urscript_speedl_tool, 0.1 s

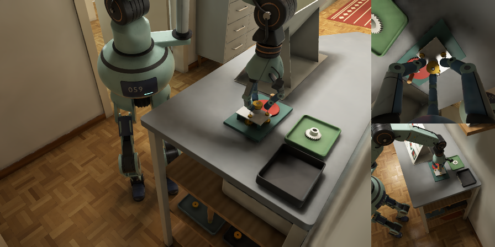R 198 438 597, 1 100 0, -91 1 41, 33, tips 0 -25 147, 22 12 146, -22 12 146. Base. Camera 510, -1 65 76, 100 1 0

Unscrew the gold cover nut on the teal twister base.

speedl(in_tool([0.000, 0.001, 0.011, 0.00, 0.00, -0.04]), a=5)
rq_move(210)
set_thumb([0.000, 0.025, 0.000])
set_index([-0.021, -0.011, 0.000])
set_middle([0.021, -0.011, 0.000])
set_base([0.000, 0.000, 0.00])
